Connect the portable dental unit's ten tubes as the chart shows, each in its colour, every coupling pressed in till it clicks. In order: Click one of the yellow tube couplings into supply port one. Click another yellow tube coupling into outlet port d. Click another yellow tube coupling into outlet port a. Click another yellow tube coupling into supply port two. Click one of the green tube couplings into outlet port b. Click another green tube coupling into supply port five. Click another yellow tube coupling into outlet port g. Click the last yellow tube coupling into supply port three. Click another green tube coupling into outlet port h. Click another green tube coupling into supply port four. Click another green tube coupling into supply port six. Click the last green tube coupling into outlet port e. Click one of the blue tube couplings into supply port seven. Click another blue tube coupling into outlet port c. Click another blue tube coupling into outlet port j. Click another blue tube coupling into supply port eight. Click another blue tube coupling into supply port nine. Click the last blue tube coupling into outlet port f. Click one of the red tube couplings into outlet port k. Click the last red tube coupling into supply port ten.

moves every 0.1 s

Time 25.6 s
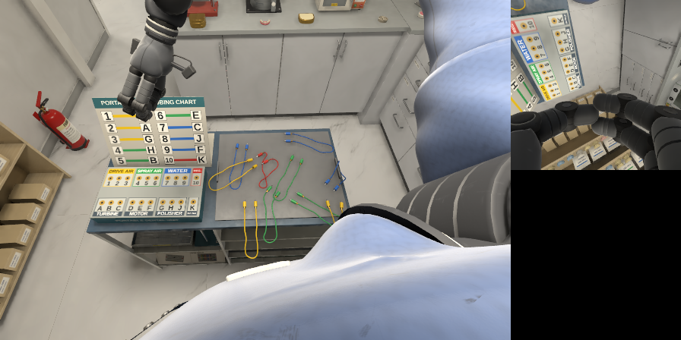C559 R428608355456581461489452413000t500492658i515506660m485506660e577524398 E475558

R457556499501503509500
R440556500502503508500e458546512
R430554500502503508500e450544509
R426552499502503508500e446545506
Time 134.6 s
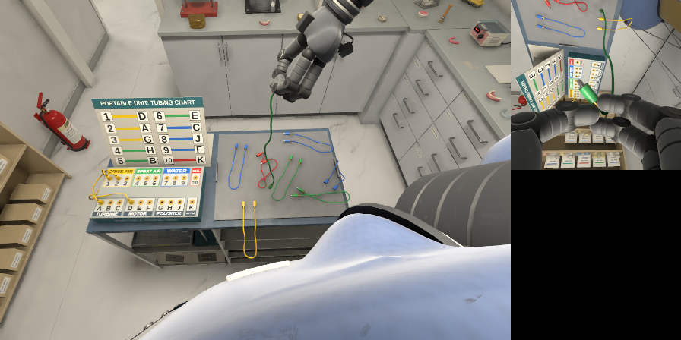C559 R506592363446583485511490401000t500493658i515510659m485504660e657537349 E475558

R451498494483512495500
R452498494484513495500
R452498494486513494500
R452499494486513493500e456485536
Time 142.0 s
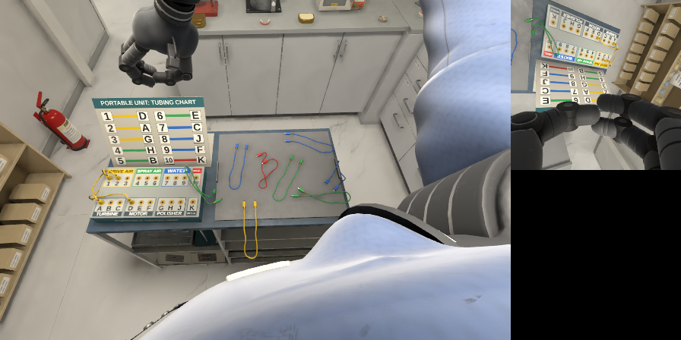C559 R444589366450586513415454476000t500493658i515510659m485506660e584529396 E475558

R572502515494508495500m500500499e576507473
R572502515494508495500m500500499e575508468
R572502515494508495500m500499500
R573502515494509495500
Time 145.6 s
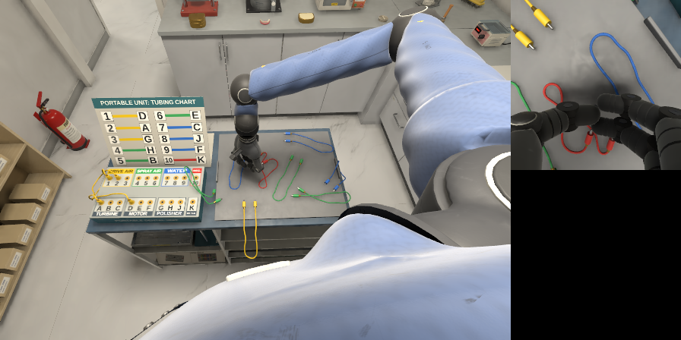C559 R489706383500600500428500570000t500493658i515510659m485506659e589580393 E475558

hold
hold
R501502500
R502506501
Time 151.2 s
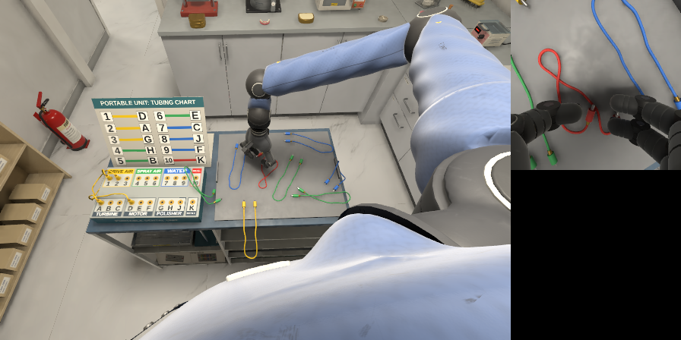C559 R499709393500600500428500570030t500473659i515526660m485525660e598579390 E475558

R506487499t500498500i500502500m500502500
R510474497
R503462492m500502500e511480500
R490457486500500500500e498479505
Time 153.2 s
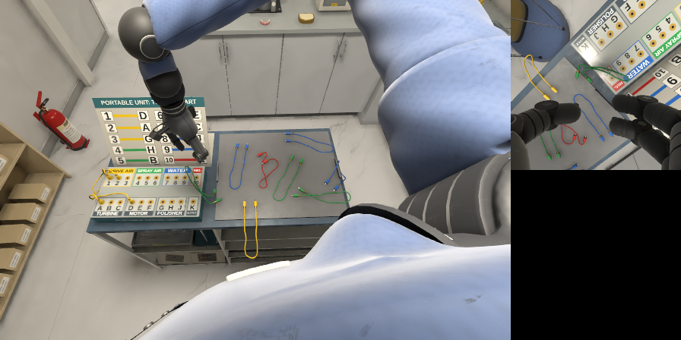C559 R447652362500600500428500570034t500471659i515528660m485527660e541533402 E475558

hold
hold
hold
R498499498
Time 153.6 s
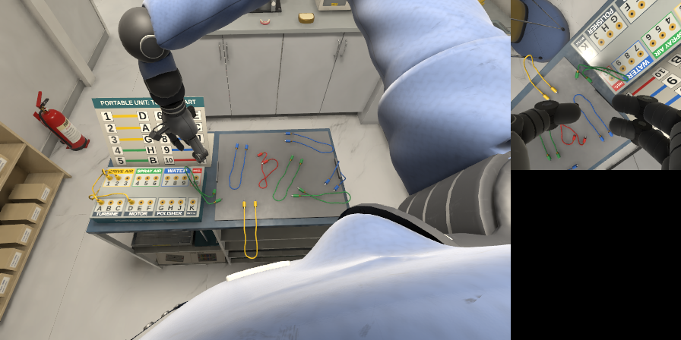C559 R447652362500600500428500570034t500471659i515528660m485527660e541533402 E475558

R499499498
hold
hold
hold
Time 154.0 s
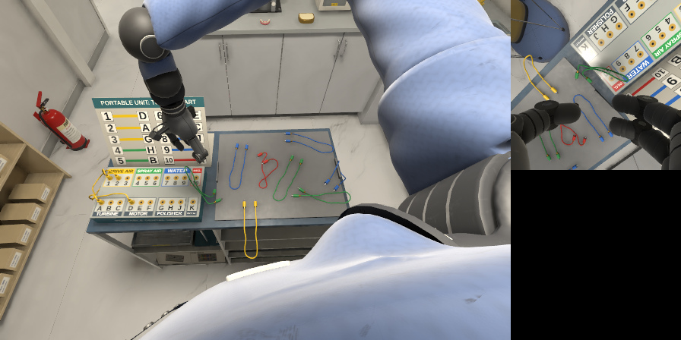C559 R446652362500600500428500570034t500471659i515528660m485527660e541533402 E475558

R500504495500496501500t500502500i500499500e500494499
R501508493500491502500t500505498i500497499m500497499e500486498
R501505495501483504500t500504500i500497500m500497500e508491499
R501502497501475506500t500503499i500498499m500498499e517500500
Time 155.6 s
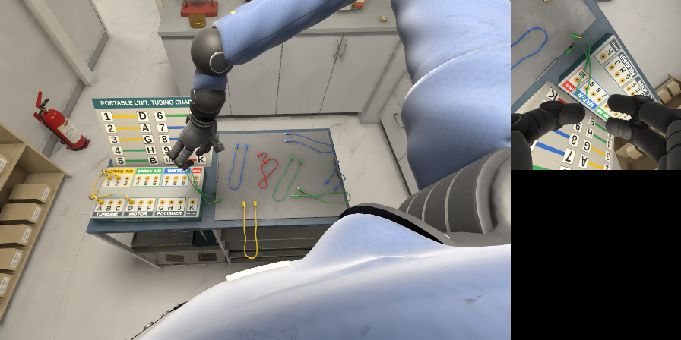C559 R447657359464593500440477423024t500476659i515523660m485523660e570538400 E475558

R500500497512470508500
R501501498513471508500
R501501498514473507500e525511495
R500502497513475506500
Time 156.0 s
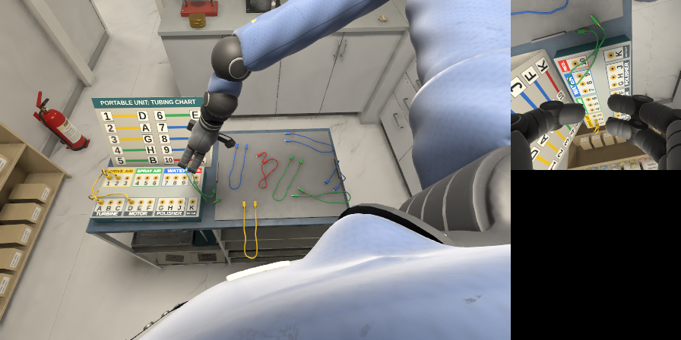C559 R447658359455589500482490402024t500476659i515523660m485523660e580543399 E475558

R500505496509482505500
R501508496506489504500
R501505497503495502500
R500501498501499501500
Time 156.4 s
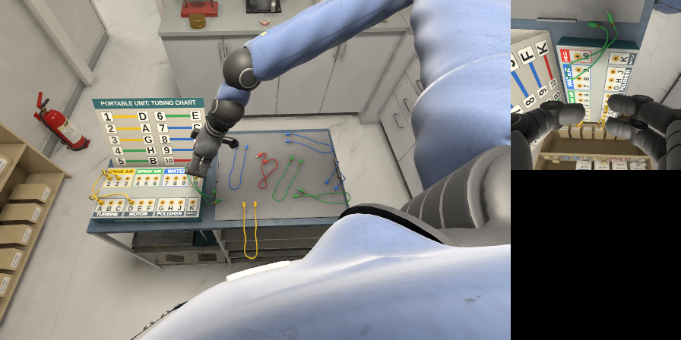C559 R448661358450587499501500400024t500476659i515523660m485523660e584548398 E475558

hold
hold
hold
hold
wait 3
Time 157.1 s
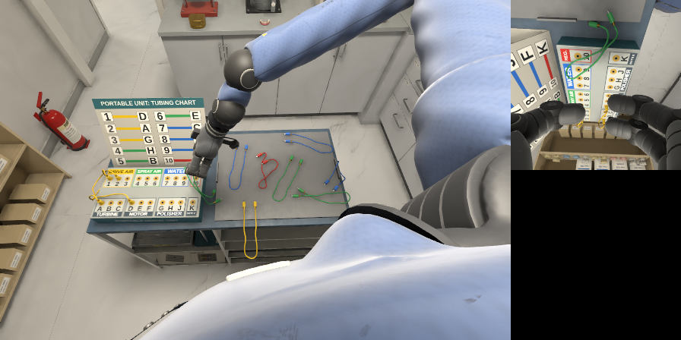C559 R448661358450586499501500400024t500476659i515523660m485523660e585548398 E475558

R486499498e486496504
R469499498
R455499499
R448498498
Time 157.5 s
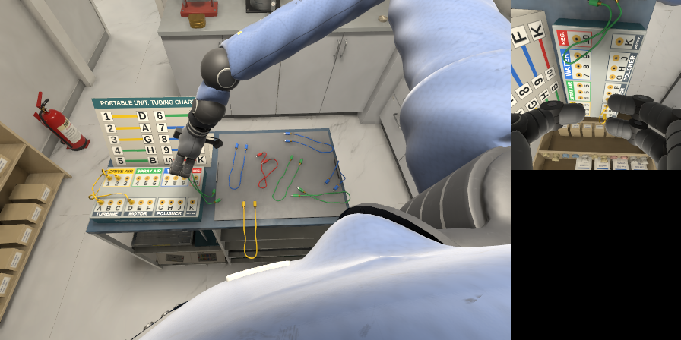C559 R433661358450586499501500400024t500476659i515523660m485523660e571547401 E475558

R453498498e454500507
R465498498e466499504
R482498498
hold
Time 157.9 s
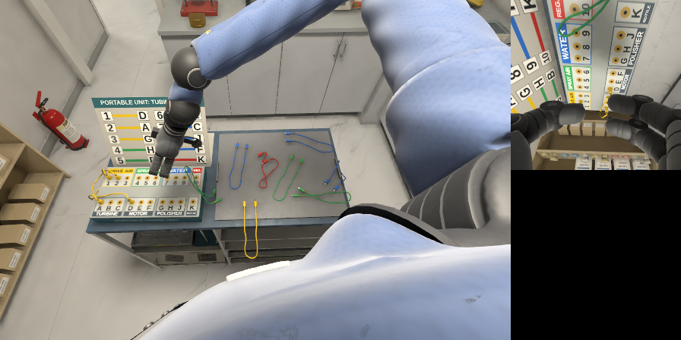C559 R421660358450587499501500400024t500476659i515523660m485523660e556546402 E475558

hold
hold
hold
hold
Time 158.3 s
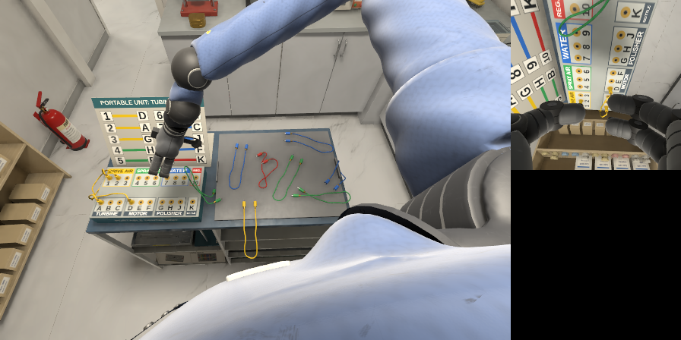C559 R421660358450586499501500400024t500476659i515523660m485523660e555546402 E475558

R498499498
R498499499
hold
hold
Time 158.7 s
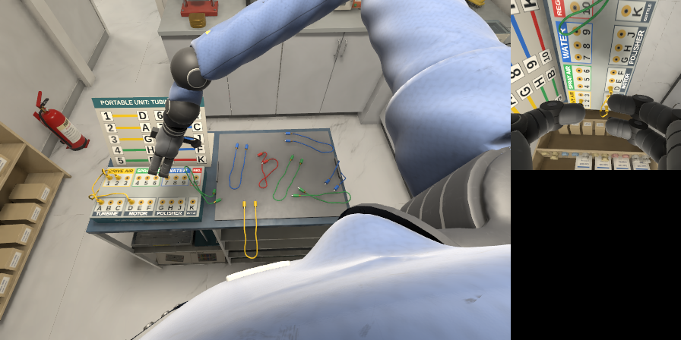C559 R420660358450586499501500400024t500476659i515523660m485523660e555546402 E475558

hold
R485499498
R469499498
R455499498e458499500
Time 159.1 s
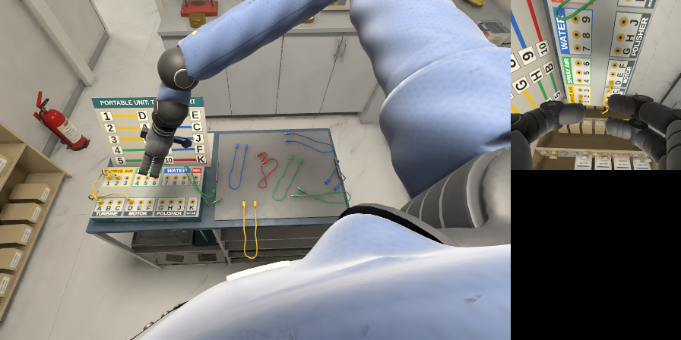C559 R411660358450586499501500400024t500476659i515523660m485523660e548547403 E475558

R449499498
R454499498
R465499498
R482498498
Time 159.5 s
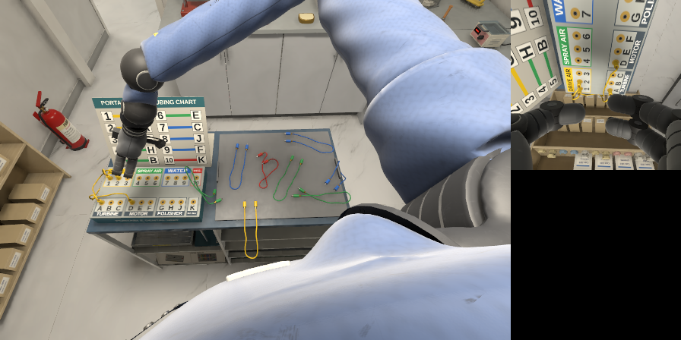C559 R394661357450587499501500400024t500476659i515523660m485523660e531548401 E475558

R496498498
hold
hold
R511504500501498499500
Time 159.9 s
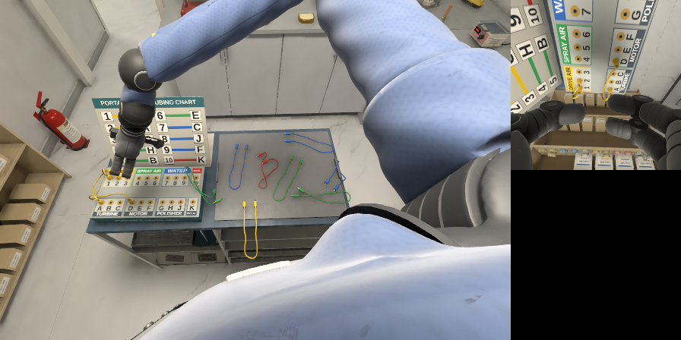C559 R394661357450586499502500400024t500476659i515523660m485523660e529548401 E475558

R524510502502497498500e519501503
R537514503503494497500e527499503
R546516504505491496500e532499503
R553519505506489495500e535499502
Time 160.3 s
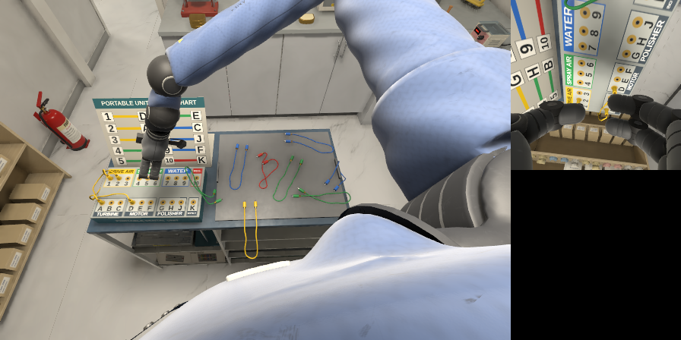C559 R412668360454589500513506401024t500476659i515523660m485523660e540548402 E475558

R555521505506488494500
R556521505505488493500
R555520506505488493500
R556521506505488493500
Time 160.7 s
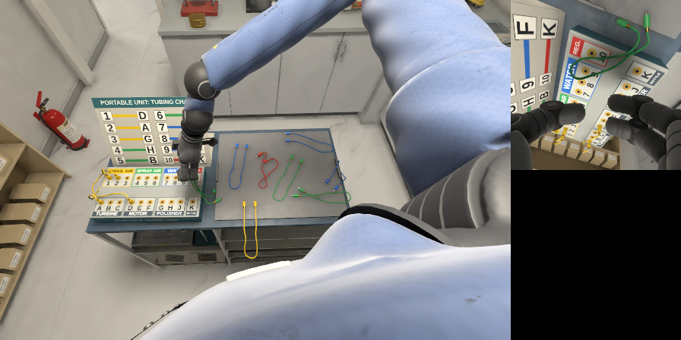C559 R437677363463593500532512406024t500476659i515523660m485523660e556547402 E475558

R556521506505488494500e535496497
R557520506504487494500
R557519508504487493500
R557518509504487493500
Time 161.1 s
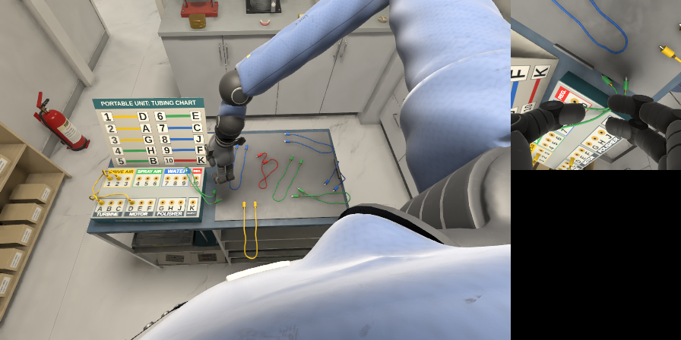C559 R463688367471596499551515415024t500476659i515523660m485523660e572548401 E475558

R557515511504487493500e550515489
R557514512503488493500e556523485
R558513513503488493500e553516484
R557512514503487494500
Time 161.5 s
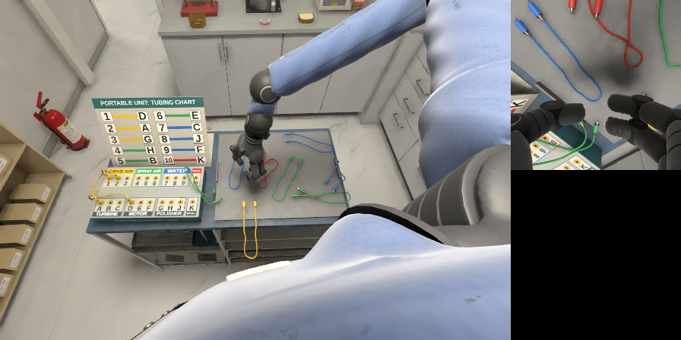C559 R489694373480598499568513428024t500476659i515523660m485523660e595554394 E475558

R557512514503487493500e546510481
R557511514503487493500e545510479
R557511514502487493500e539502481
R557512514502487493500e537506479
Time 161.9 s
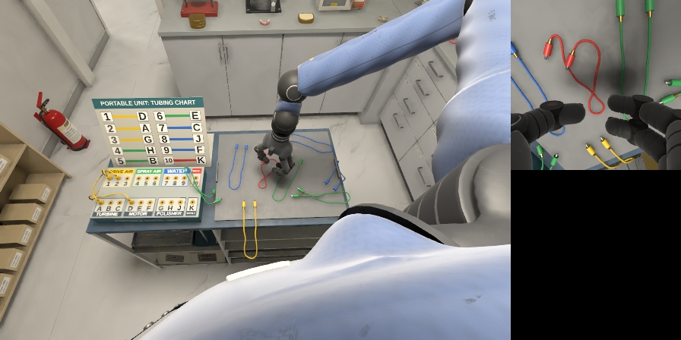C559 R515700381490599500582508444024t500476659i515523660m485523660e614556386 E475558

R556513515502487494500e538511476
R553513513501488494500e531505480
R547515511501489494500e520502486
R533519508501492495500e509505493
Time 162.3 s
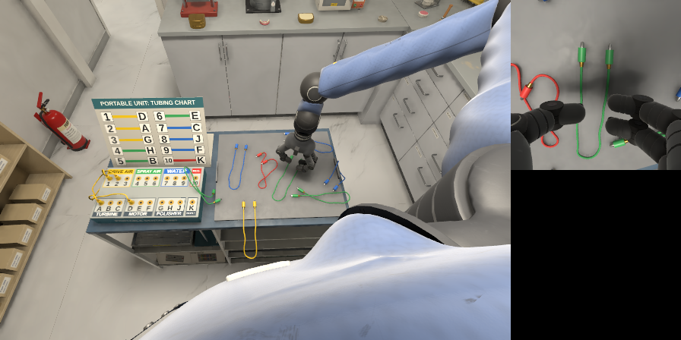C559 R537707387498600500591502460024t500476659i515523660m485523660e627559377 E475558

R518520505501495497500e504511496
R507512501e503510497
R502503499e502504498
Re501501499
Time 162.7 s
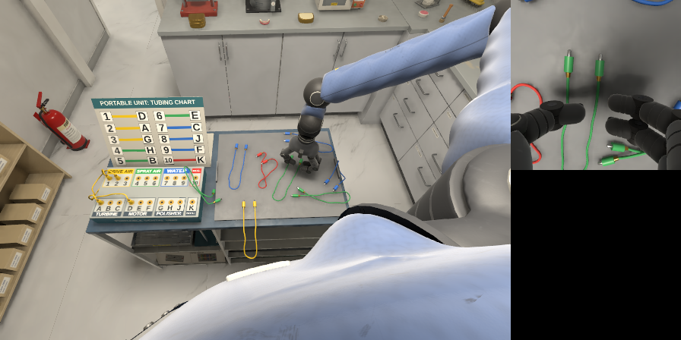C559 R541712388499600500593501462024t500476659i515523660m485523660e628562376 E475558

hold
R500499499
R502503505
R504508510
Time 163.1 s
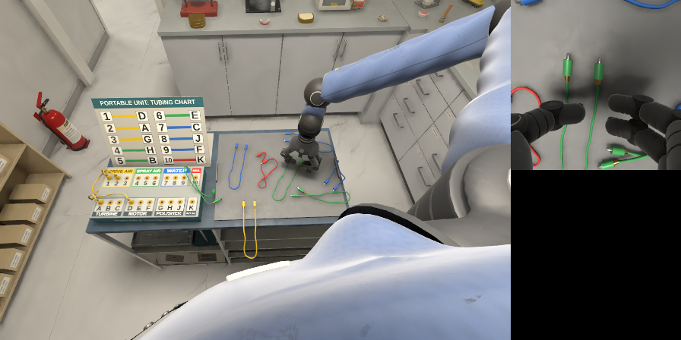C559 R541713390500600500593500462024t500476659i515523660m485523660e628562376 E475558

R505512512
R506514511
R504514506
R501511501
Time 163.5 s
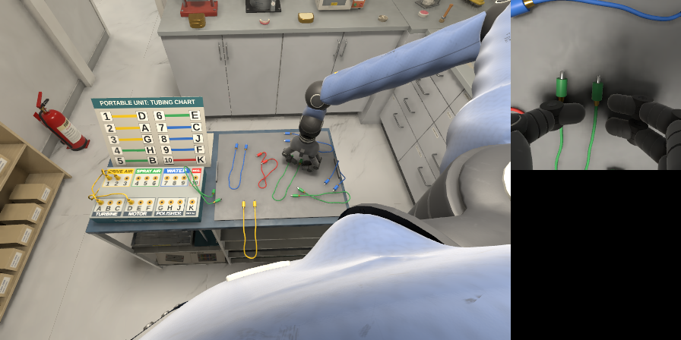C559 R543720394500600500593500462024t500476659i515523660m485523660e627564377 E475558

R499506499
R499503498
hold
hold
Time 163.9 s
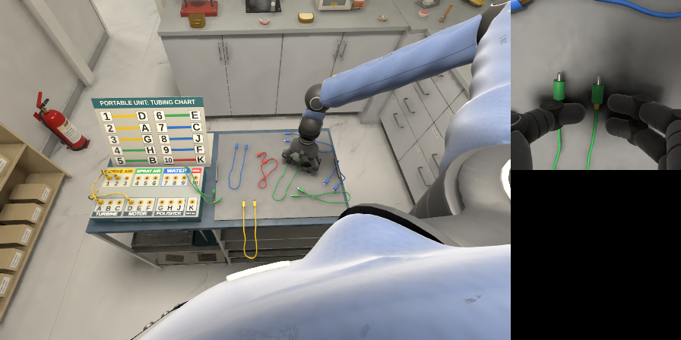C559 R543721394499600500593501462024t500476659i515523660m485523660e626566377 E475558

hold
hold
hold
R500498500
R501498500
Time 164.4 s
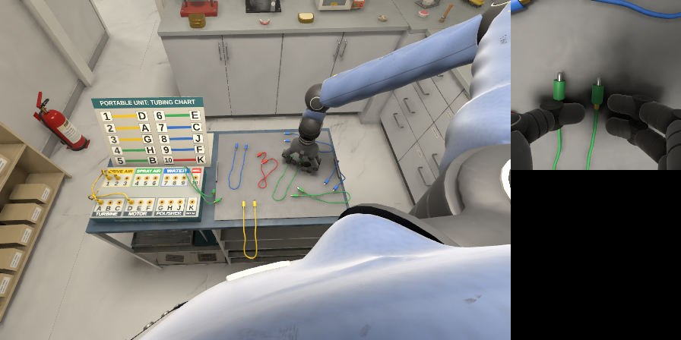C559 R543721394499600500593501462024t500476659i515523660m485523660e626566377 E475558

Rt500500499
hold
hold
Rt500504500i500496500m500496500
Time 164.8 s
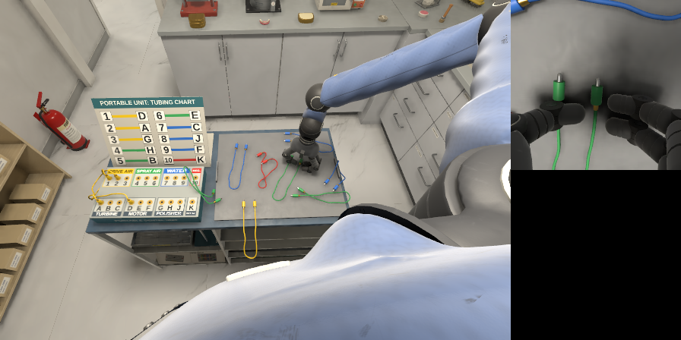C559 R544721394499600500593501462024t500476658i515523660m485523660e627565377 E475558

Ri500495500m500495500
hold
Rt500503500i500495500m500495500
Ri500495500m500495500
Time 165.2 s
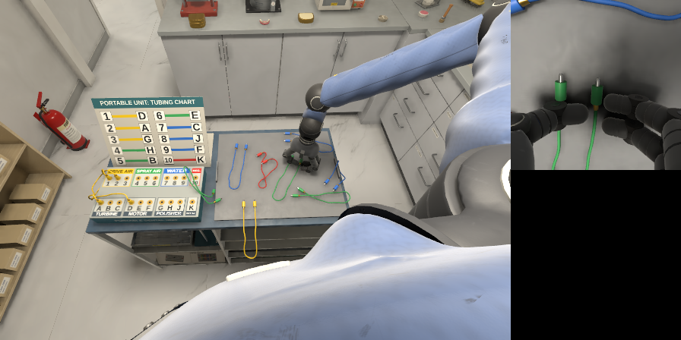C559 R544721394499600500593501462015t500480658i515518660m485518660e627566377 E475558

Rt500503500i500495500m500495500
Rt500503500i500495500m500495500
Rt500504500i500495500m500495500
Rt500504500i500495500m500495500
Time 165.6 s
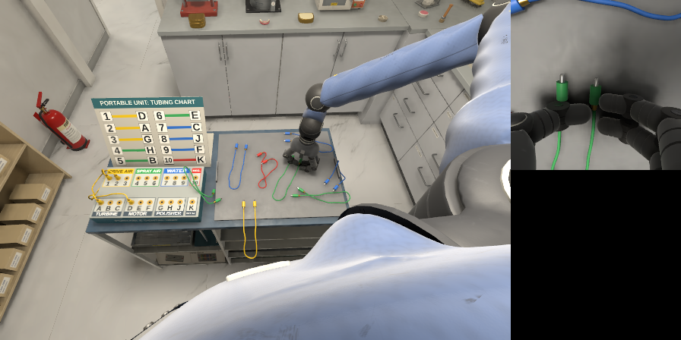C559 R544721394499600500593501462006t500484658i515512660m485512660e627566377 E475558

Rt500504500i500501500m500495500
Rt500504500
Rt500502499i500498499m500498499
Rt500502499i500495499
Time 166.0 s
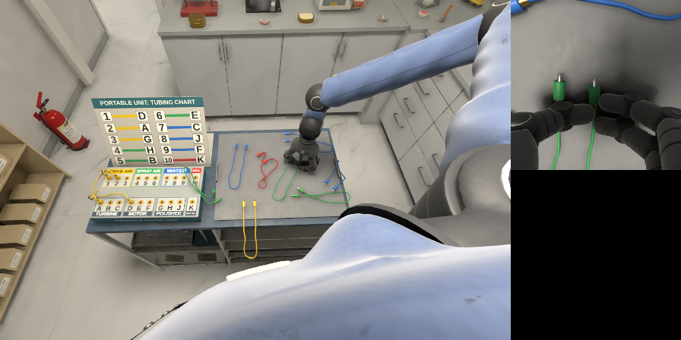C559 R544721394499600500593501462000t500487658i515512660m485508660e627565377 E475558

R499497498m500498499
R499494498t500503499i500495499m500498499
R500491499t500504497i500495498m500497498
R500488499i500495498m500497498
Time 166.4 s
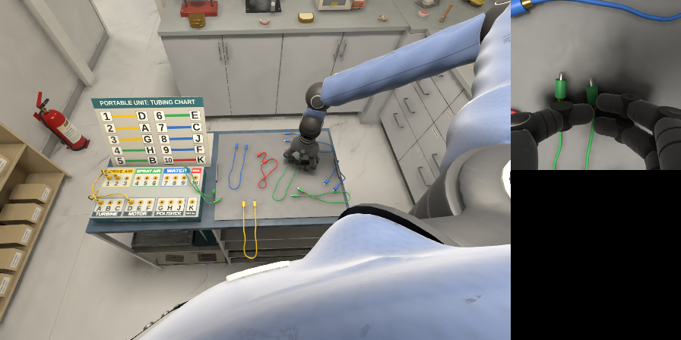C559 R544719394499600500593501462000t500487659i515510660m485508660e627565376 E475558

R500484499t500505497i500494498m500496498
R500481499t500506497
R500482499i500494497m500496498
R499486498t500507496i500493497m500496498
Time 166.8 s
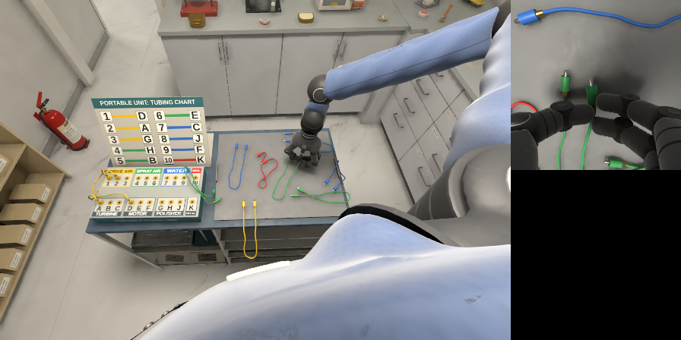C559 R544712394499600500593501462000t500487659i515509660m485506659e630562375 E475558

R499492499
Rt500508495i500492496m500496498
hold
Rt500509495i500491496m500495498
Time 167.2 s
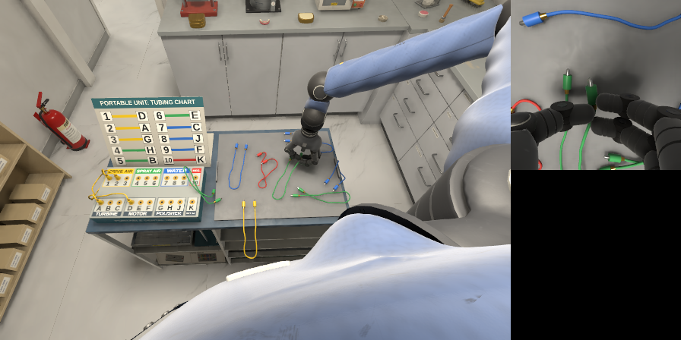C559 R544711394499600500593501462000t500487659i515509660m485505659e630561375 E475558

R499497498t500507496i500493497m500497498
R499487498t500505497i500494497m500498499e500492500
R499473499e506488496
R499449500500502501500t500504498i500495498m500499500e518482487
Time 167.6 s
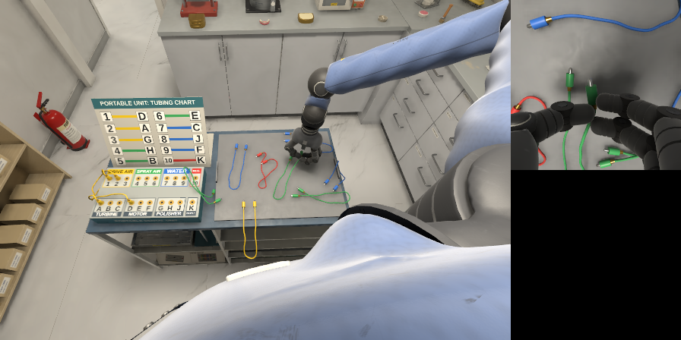C559 R543706394499600500593501462000t500487659i515509661m485505659e632558374 E475558

R500427501500505503500e528475478
R499421502500509508500e539475467
R499428503500512513500
R499432505500513517500
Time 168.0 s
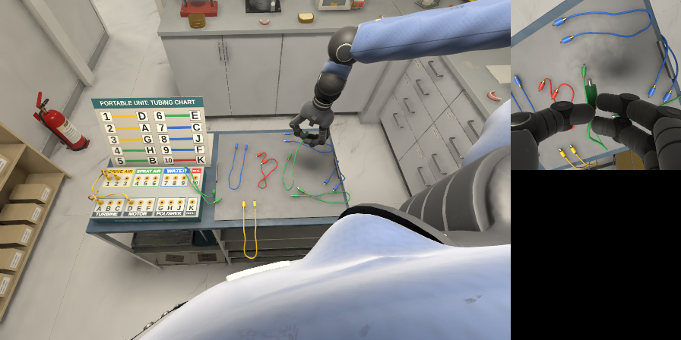C559 R543674395487599502586512451000t500487659i515509661m485505660e649549359 E475558

R499425506498516519500
R498415508496518521500
R497409509494519520500
R497406508492519518500
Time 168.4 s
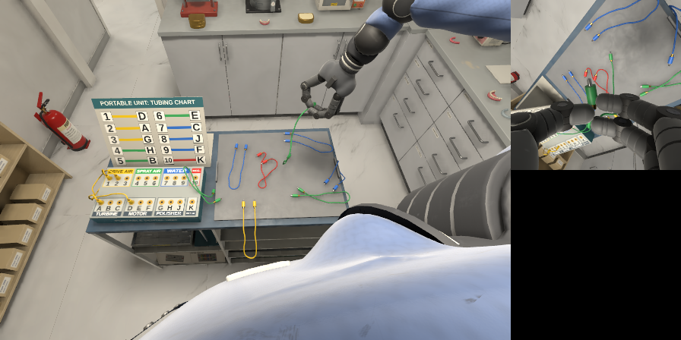C559 R542638399460591505564532430000t500487659i515509661m485505660e666548336 E475558

R497406506489518516500
R497408503488517514500
R486423497486517509500
R472444489484516504500
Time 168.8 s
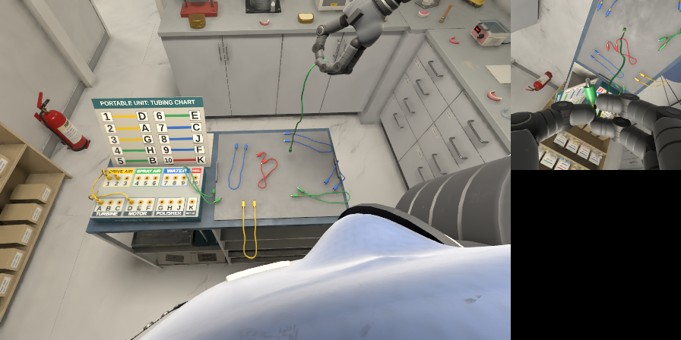C559 R539600401444583504535528411000t500487660i515509661m485504659e670547330 E475558

R456468483482515501500e482484528
R444486479480515500500e479480535
R436493474478516499500e471477541
R438498474480515498500e469480539
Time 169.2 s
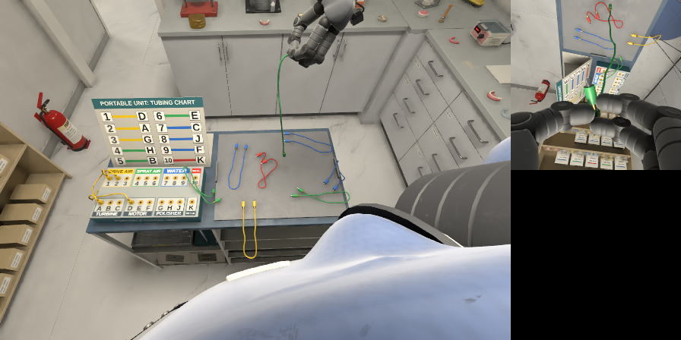C559 R517591392445583494513501401000t500487660i515509661m485504659e659538346 E475558

R441499474480515497500
R442498474480515497500
R441498475481515496500
R441498476482515494500e456483539
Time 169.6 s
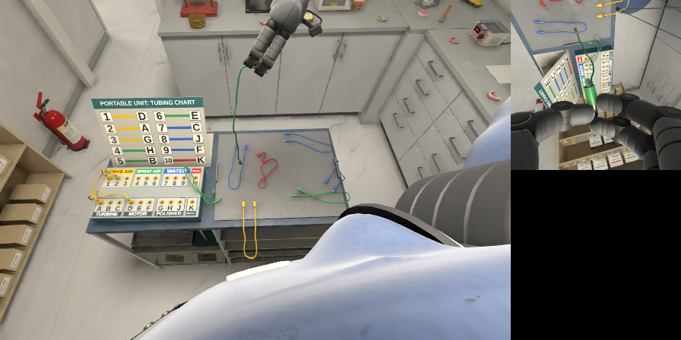C559 R492592381447583482489471405000t500487660i515509661m485504659e641530365 E475558

R440498476482515493500e451483538
R439498475482515493500e448488536
R440499475484513493500
R441498475487509493500
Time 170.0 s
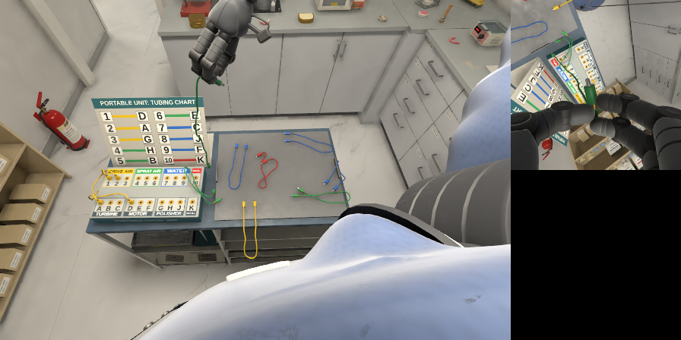C559 R466591370452583471464451420000t500487660i515509661m485504659e616522382 E475558

R441498475490505494500e440495530
R440499475493501496500e438495526
R443506476495499497500e440499522
R449515478496499497500e444504518
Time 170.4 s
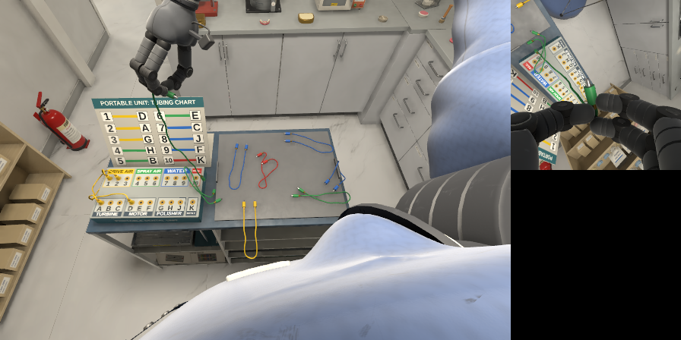C559 R441592359459583462457446428000t500487660i515509661m485504659e587519394 E475558

R465531485500500501500e466516512
R480546492505502505500
R479554496509504507500
R465557499511505509500e476535509
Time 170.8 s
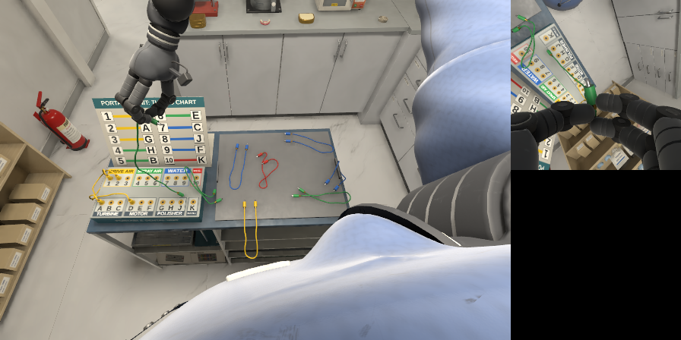C559 R428611355455583467457448426000t500487660i515509661m485504659e574529399 E475558

R448557500512504509500
R437555500512504508500
R434553500511505508500e448542507
R435552501512505509500e451544504
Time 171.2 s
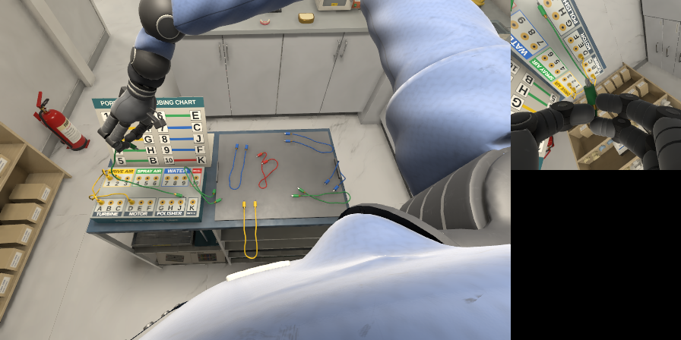C559 R402637356445581482459455421000t500487659i515509661m485504659e551545402 E475558

R436553500513505511500e452549499
R436557498513506511500e451557495
R436556493514506512500e449560489
R436559484514506512500e448566483
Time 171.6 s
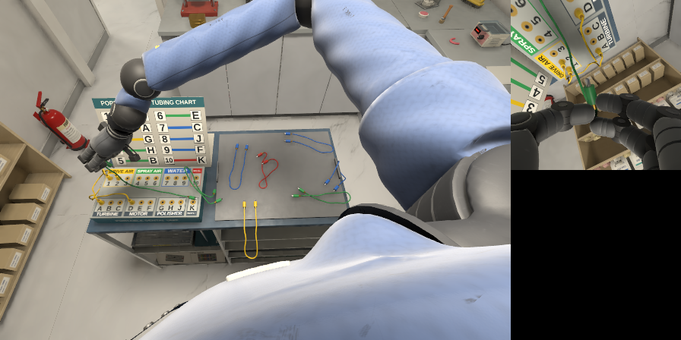C559 R373660355432574500459463416000t500487659i515509661m485504659e527566400 E475558

R448559478515506513500e457568479
R464558474515506513500e469566477
R481552479510505510500e481553480
R493544487506503506500
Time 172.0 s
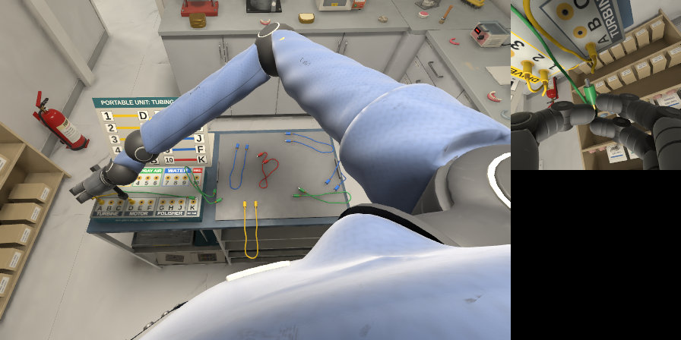C559 R356685347423561517458471414000t500487659i515509661m485504659e511591391 E475558

R498535495
R500528498
R500516500
Rt500505497i500494498m500499499
